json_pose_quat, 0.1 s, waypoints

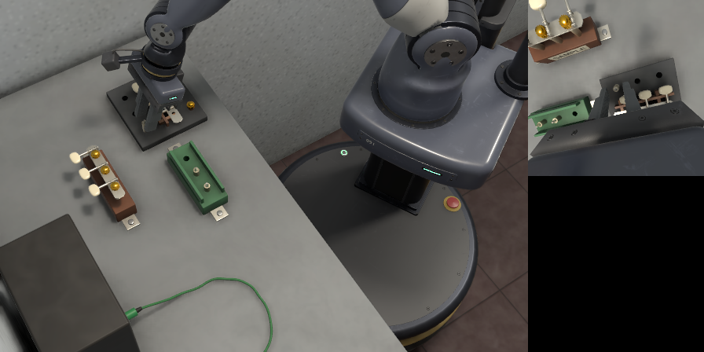R 328 -409 51, 27 -15 -95, -48 -88 0, 27. Camera 904 104 1116, -46 -22 -86, -48 88 4
{"arm": {"position": [0.328, -0.409, 0.051], "rotation": [0.041, 0.957, -0.246, 0.149], "gripper": 0.027}}

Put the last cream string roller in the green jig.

{"arm": {"position": [0.331, -0.410, 0.041], "rotation": [0.041, 0.957, -0.242, 0.156]}}
